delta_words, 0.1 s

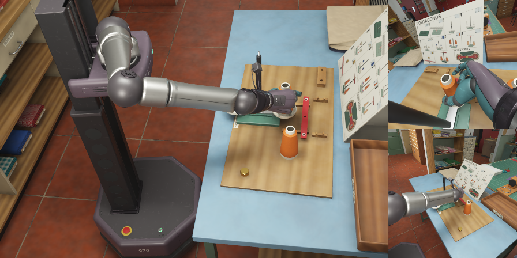R 186 1061 1125, 15 62 77, 98 1 -20, 45, tips 15 5 125, 15 88 125, 6 44 74, -10 39 65, -21 39 59. Base. Camera 1186, -8 73 68, 99 11 0

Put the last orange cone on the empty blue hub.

R left 6 up 17 near 29 cw 1 close 1t500500500i500501500m500500500r500500501l500500501
